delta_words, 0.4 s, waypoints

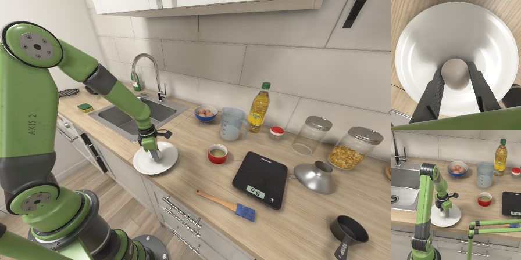R -175 475 435, 9 100 2, 21 0 -98, 41. Camera 1401, 0 60 80, 100 0 0

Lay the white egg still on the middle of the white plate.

R down 2 tipaway 0 open 15
